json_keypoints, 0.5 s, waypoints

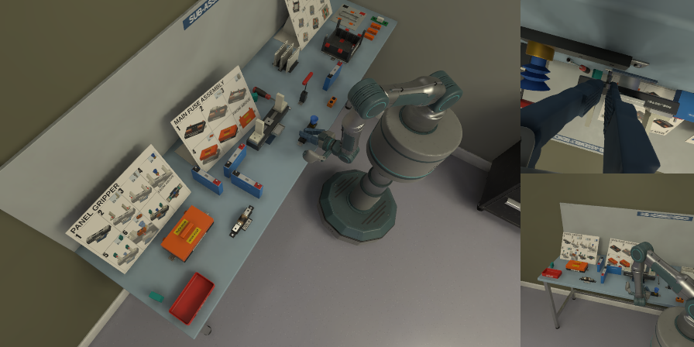R 367 362 51, 94 15 -31, -15 99 1, 8. Base. Camera -131 1174 1334, 32 -35 -88, -66 -75 6
{"arm": {"points": [254.8, 344.4, 88.7, 369.5, 348.5, 51.1, 365.3, 375.9, 51.3]}, "base": [0.0, 0.0, 0.000]}

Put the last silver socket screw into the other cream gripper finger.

{"arm": {"points": [262.2, 445.5, 185.1, 376.6, 445.0, 147.5, 375.0, 465.0, 147.6]}, "base": [0.0, -0.1, 0.000]}
